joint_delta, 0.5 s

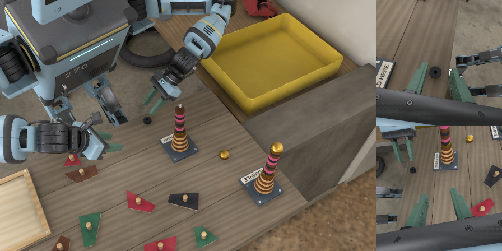R joints 142 56 -105 108 -45 57 -50, 487 -148 188, 0 70 -71, 100 0 0, 41. L joints 126 54 -105 131 111 -41 142, 363 74 71, -13 -68 -72, -98 19 0, 41. Torso joints 360. Base. Camera 1081 -413 1033, -46 43 -78, 67 74 1

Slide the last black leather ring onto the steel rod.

R505500502500501503503500 L509497485501497511500500 T496 B500500500
